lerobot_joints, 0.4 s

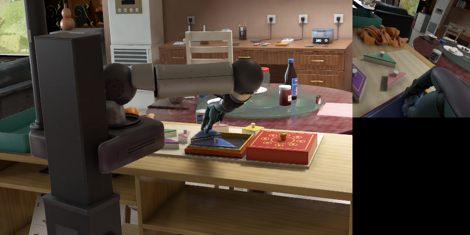R joints 49 90 71 82 -36 36 -42, 610 83 82, -14 39 -91, 68 71 20, 5, tips 15 33 124, 25 53 126, 6 54 125, -10 43 56, -22 42 51. Torso joints 759. Base. Camera -996 -1000 639, 77 58 -26, 59 -80 -5
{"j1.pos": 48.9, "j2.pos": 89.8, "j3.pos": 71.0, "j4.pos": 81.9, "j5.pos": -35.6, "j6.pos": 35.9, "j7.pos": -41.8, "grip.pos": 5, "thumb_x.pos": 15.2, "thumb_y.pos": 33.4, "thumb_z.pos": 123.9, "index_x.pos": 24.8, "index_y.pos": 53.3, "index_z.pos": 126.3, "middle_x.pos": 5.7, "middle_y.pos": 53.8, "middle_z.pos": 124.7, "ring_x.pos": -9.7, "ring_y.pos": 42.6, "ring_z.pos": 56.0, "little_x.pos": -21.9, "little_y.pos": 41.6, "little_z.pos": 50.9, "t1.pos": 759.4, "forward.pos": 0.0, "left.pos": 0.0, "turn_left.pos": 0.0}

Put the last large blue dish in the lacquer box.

{"j1.pos": 49.1, "j2.pos": 90.7, "j3.pos": 70.4, "j4.pos": 82.2, "j5.pos": -35.9, "j6.pos": 35.2, "j7.pos": -42.4, "grip.pos": 0, "thumb_x.pos": 18.6, "thumb_y.pos": 45.3, "thumb_z.pos": 120.3, "index_x.pos": 22.2, "index_y.pos": 45.0, "index_z.pos": 123.3, "middle_x.pos": 5.5, "middle_y.pos": 50.6, "middle_z.pos": 123.0, "ring_x.pos": -9.8, "ring_y.pos": 42.9, "ring_z.pos": 55.8, "little_x.pos": -21.5, "little_y.pos": 41.1, "little_z.pos": 51.5, "t1.pos": 759.5, "forward.pos": 0.0, "left.pos": 0.0, "turn_left.pos": 0.0}
